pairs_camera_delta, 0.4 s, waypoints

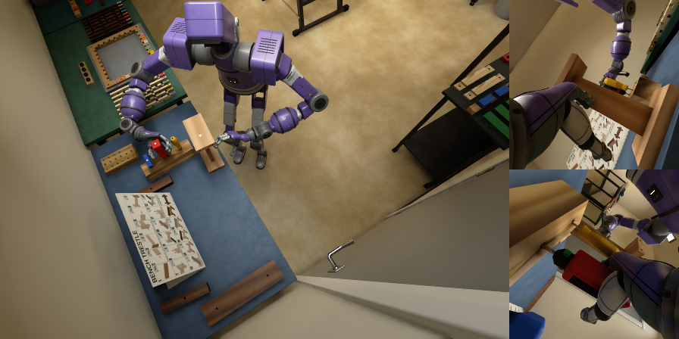R -444 -73 1268, 37 87 -32, 93 -36 8, 61, tips 15 9 124, 21 84 125, 4 84 125, -13 85 122. L -153 -103 1327, -62 74 24, 71 41 57, 90, tips 15 5 124, 21 -99 126, 4 -100 125, -13 -100 122. Base. Camera 2111, -6 -36 -93

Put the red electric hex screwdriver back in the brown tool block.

R: grip=+1 thumb thumb_x=+0 thumb_y=+0 thumb_z=+0 index index_x=+0 index_y=+0 index_z=+0 middle middle_x=+0 middle_y=-1 middle_z=+0 ring ring_x=+0 ring_y=+0 ring_z=+0 | L: position x=-5 y=-18 z=-6 rotation rx=-25.0 ry=+2.9 rz=+13.5 grip=-1 thumb thumb_x=+0 thumb_y=+0 thumb_z=+0 index index_x=+0 index_y=+0 index_z=+0 middle middle_x=+0 middle_y=+0 middle_z=+0 ring ring_x=+0 ring_y=+0 ring_z=+0
